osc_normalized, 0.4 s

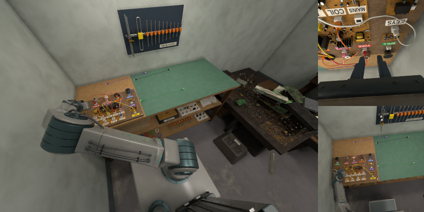R 629 447 131, 64 3 -77, -3 100 2, 28. Base. Camera -6 122 746, 58 -23 -78, -37 -93 0

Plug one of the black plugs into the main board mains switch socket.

[0.018, -0.079, 0.004, 0.000, 0.000, 0.000, 0.49, 0.000, 0.000, 0.000]
